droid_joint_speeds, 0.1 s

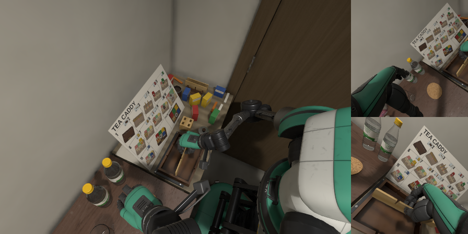R joints 45 37 -54 134 17 -101 64, 424 -77 98, 6 -2 -100, 100 -1 6, 2, tips 15 38 124, 24 55 126, 6 56 126, -10 41 61, -22 40 55. L joints 65 56 -22 129 72 -104 36, 429 205 311, 0 0 -100, -96 27 0, 96, tips 15 12 123, 21 -106 124, 4 -106 125, -13 -107 122, -28 -104 102. Torso joints 238. Base. Camera 346 254 848, 21 -53 -82, -90 -42 4

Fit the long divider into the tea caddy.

[-0.04, -0.01, -0.05, 0.01, -0.18, -0.02, 0.12, 1.00, 0.000, 0.000, 0.000, 0.000, 0.000, 0.000, 0.000, 0.000, 0.000, 0.000, 0.000, 0.000, 0.000, 0.000, 0.000, 0.00, 0.00, 0.00, 0.00, 0.00, 0.00, 0.00, 0.00, 0.000, 0.000, 0.000, 0.000, 0.000, 0.000, 0.000, 0.000, 0.000, 0.000, 0.000, 0.000, 0.000, 0.000, 0.000, 0.000, 0.000, 0.000, 0.00]
